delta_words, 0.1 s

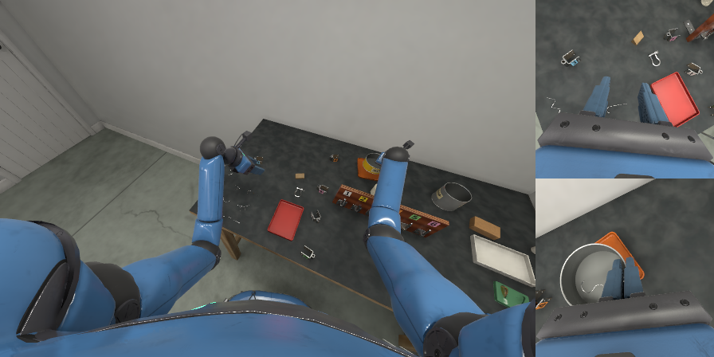R 549 655 569, 42 77 48, 76 0 -66, 7. L -44 565 487, 54 77 35, 54 0 -84, 46. Base. Camera 745, 0 80 60, 100 0 0

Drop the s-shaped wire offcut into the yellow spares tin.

R right 12 down 21 away 17 close 7 L right 0 B500500500
